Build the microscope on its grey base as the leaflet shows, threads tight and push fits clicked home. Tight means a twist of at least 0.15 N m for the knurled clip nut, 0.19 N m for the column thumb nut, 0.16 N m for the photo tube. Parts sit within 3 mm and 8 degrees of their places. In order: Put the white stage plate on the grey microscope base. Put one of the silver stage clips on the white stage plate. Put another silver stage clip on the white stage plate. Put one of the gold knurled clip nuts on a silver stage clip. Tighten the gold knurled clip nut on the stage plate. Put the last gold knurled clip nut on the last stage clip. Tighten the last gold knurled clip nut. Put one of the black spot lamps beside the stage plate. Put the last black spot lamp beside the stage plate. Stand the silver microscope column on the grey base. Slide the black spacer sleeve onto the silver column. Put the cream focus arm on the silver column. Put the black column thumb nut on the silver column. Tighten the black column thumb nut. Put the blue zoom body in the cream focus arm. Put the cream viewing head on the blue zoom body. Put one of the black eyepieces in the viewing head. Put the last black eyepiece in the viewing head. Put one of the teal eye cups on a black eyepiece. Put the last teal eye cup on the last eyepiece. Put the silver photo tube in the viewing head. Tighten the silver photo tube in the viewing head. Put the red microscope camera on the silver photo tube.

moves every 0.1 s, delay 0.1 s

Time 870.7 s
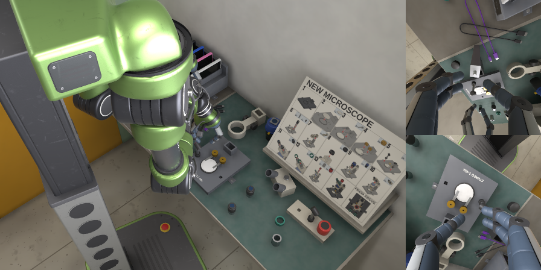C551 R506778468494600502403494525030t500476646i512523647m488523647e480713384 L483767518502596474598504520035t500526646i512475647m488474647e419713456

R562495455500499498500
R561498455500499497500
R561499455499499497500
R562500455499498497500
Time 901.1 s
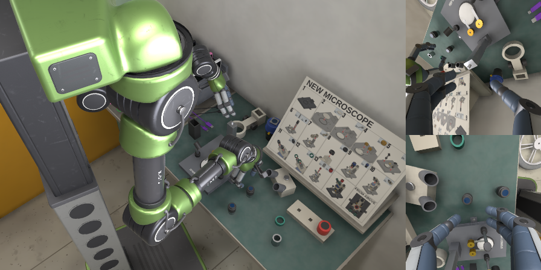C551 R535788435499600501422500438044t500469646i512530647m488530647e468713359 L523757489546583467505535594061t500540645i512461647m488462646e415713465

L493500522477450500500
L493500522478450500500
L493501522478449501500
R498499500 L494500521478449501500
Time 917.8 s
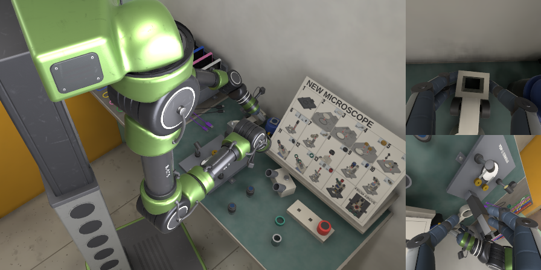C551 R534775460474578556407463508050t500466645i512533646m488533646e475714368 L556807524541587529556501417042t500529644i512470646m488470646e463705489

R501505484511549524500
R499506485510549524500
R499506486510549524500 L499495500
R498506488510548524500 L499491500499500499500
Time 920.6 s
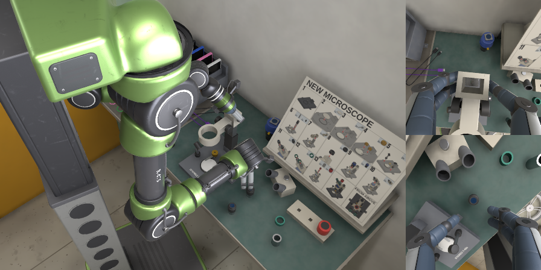C551 R536788435504600499488499401050t500466645i512533646m488533646e468713363 L525757480533589531566501425042t500529644i512470646m488470647e409712468

R500500498501508504500
hold
R499499499500501500500
hold
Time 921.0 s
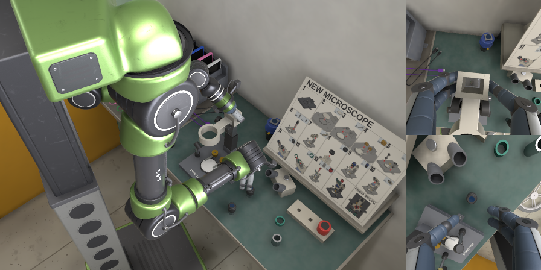C551 R536788435500600500481500402050t500466645i512533646m488533646e468713363 L525757480533589531566501425042t500529644i512470646m488470647e409712468

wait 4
R499500500 L499499500
hold
Lm500535485
R499499500
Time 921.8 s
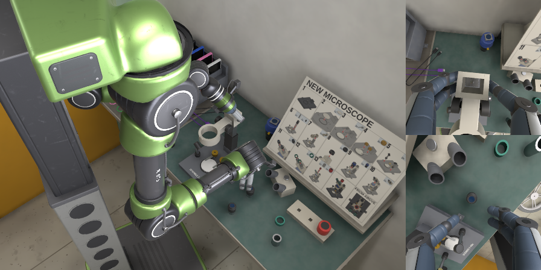C551 R536788435500600500481500402050t500466645i512533646m488533646e468713363 L525757481533589531566501425042t500529644i512470646m488470647e409712468

L498499499
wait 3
L499498499
hold
hold
L499500500499500502500
L499502502498500504500
L499507502498500505500
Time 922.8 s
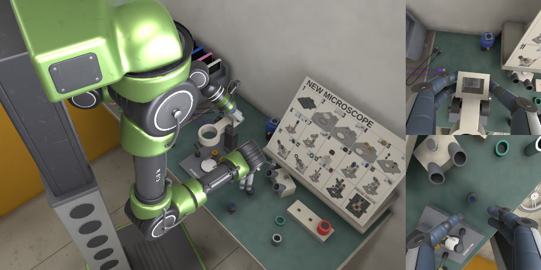C551 R536788435500600500481500402050t500466645i512533646m488533646e468713363 L525758481532590531566502425042t500529644i512470646m488470647e409712468

L499510502498500504500
L499510501499500503500
L499508500
L498506499
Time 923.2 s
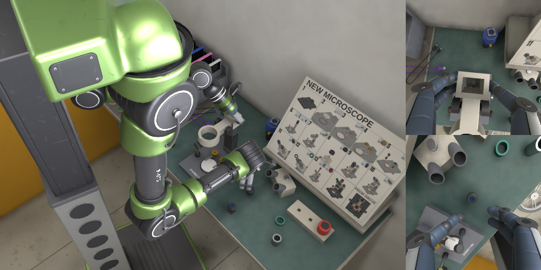C551 R536788435500600500481500402050t500466645i512533646m488533646e468713363 L525761481529591529566503425042t500529644i512470646m488470647e411713468

L498505499
hold
hold
hold
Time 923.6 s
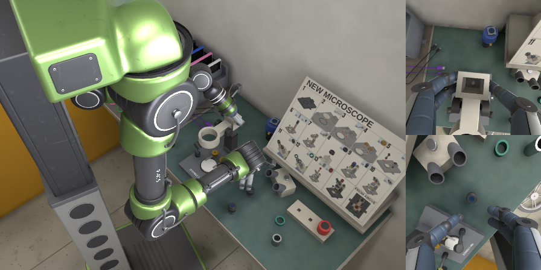C551 R536788435500600500481500402050t500466645i512533646m488533646e468713363 L525763481529591529566503425042t500529644i512470646m488470647e411713468

hold
hold
L498504501
L498509501
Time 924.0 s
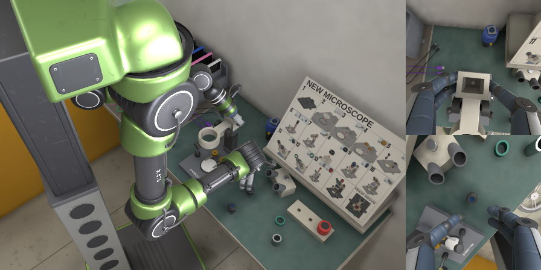C551 R536788435500600500481500402050t500466645i512533646m488533646e468713363 L525763481529591529566503425042t500529644i512470646m488470647e411713468

L498514501
L498515501
L498516500
L498515500
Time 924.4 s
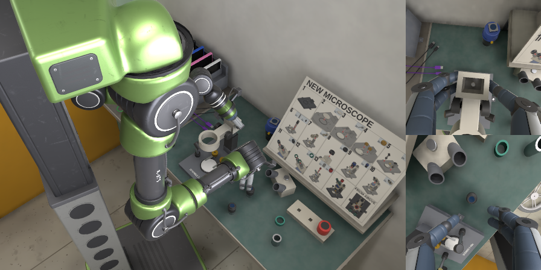C551 R536788435500600500481500402050t500466645i512533646m488533646e468713363 L525769481529591529566503425042t500529644i512470646m488470647e412713468

L498515500t500463484i500533488
L498513501
L498511501
L498507501
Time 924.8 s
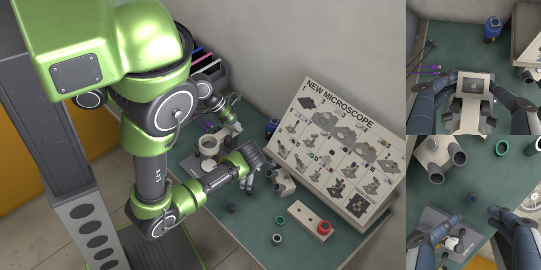C551 R536788435500600500481500402050t500466645i512533646m488533646e468713363 L525773481529591529566503425042t500529644i512470646m488470647e412713468

L498504501
hold
hold
R489497499501498499500 L499500499500500500500t500471490i500525493m500527490
R476495497502495498500 L500499498t500490498i500509499m500510498
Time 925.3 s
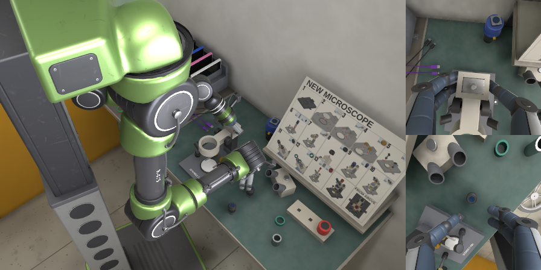C551 R536788435500600500481500402050t500466645i512533646m488533646e468713363 L525774481529591529566503425042t500529644i512470646m488470647e412713468

R456492494503490497500 L500498498t500501500i500499500m500499500
R439489493504486495500 L500497498t500502500i500498500m500498500
R427488493506483495500 L500494499t500503500i500498500m500497500
R423489498508480495500 L500490499t500504500i500497500m500497500
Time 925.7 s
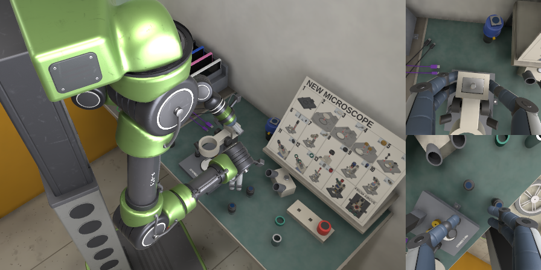C551 R524786433504600503490503401050t500466645i512533646m488533646e461711354 L525774481529591529566503425047t500531644i512468646m488468647e412713468

R424493510507479497500 L500482499t500510501i500491500m500491500
R428499525506479499500 L499475502499499500500m500492500
R438505543503481501500 L498469515494491500500m500495500
R448511557500484503500 L496469532487481500500i500498500
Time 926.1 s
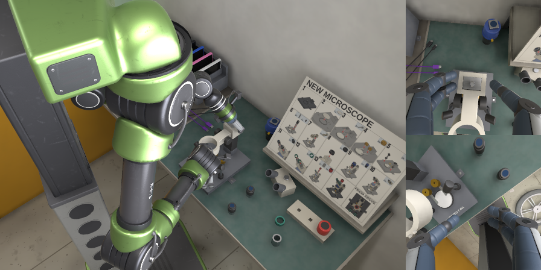C551 R496783437507599512517511402050t500466645i512533646m488533646e466707337 L525768481529591529567502426064t500541645i512460647m488460647e412713467

R456514568498486504500 L492480551484474502500
R461516573497488504500 L488495565484471504500
R464517575496490504500 L485509573485472506500
R466518574495491503500 L483517574486473508500
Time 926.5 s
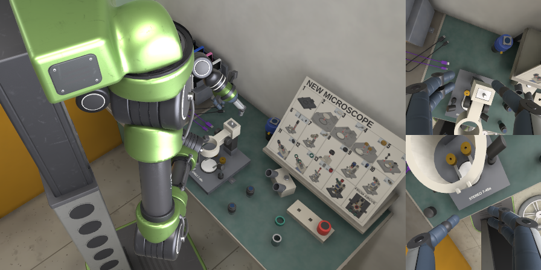C551 R482788456502599511531510406050t500466645i512533646m488533646e475712351 L523762495521596520583493445066t500542645i512459647m488459647e415713465

R467520573494492501500 L483520574487474508500
R469523569494493500500 L483521570488476509500
R473524557495494500500 L485519561490479508500
R479523543496496500500 L488515549493484507500
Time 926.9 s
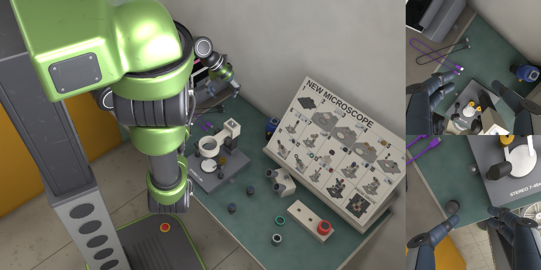C551 R471795481500600504540504409050t500466645i512533646m488533646e478714380 L517768520508599508596495474066t500542645i512459647m488459647e426714469

R487518525498497500500 L491510532495489505500
R493512513499498499500 L494505519497493503500
hold
R499502500500500500500 L499500502
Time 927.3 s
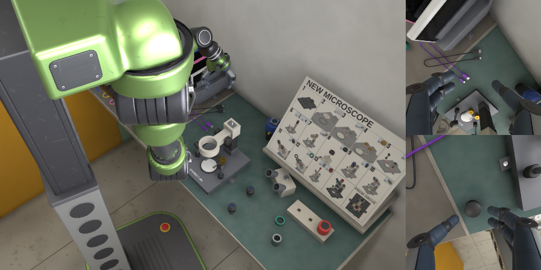C551 R466802493500600500544500410050t500466645i512533646m488533646e477710398 L513773534501600500600499490066t500542645i512459647m488459647e433714475

R499500499
hold
hold
hold
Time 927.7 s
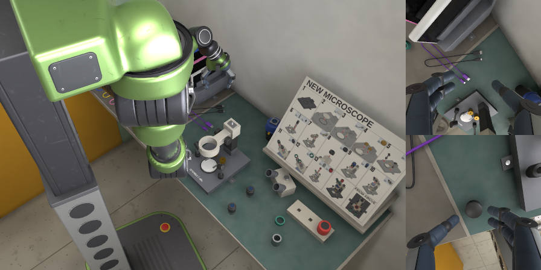C551 R465803493500600500544500410050t500466645i512533646m488533646e476710399 L513773534500600500600500491066t500542645i512459647m488459647e434714476

hold
R500499499 L500498498
hold
hold
